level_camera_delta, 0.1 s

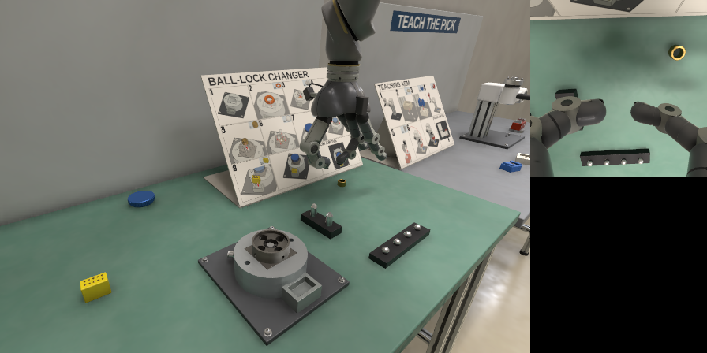R 148 244 584, 0 100 0, 86 0 51, 24, tips 0 -25 158, 30 125 157, 0 23 160, -30 119 162. Base. Camera 337, 0 43 91, 100 -1 0

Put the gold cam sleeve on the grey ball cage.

R527505544500503500501t500501499i500500500m500500500r500503497 B500500500
